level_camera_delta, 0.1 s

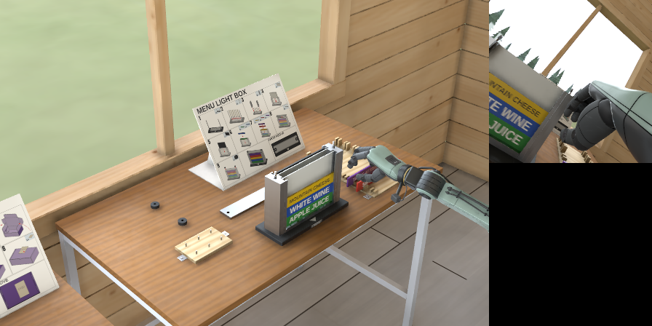R 355 1186 1906, -52 65 55, -44 -76 48, 25, tips 19 35 149, 31 78 150, 8 78 150, -13 49 79. Base. Camera 1344, 0 52 85, 100 1 0

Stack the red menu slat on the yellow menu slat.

R521508523492500492499t500500500i500500500r500500499
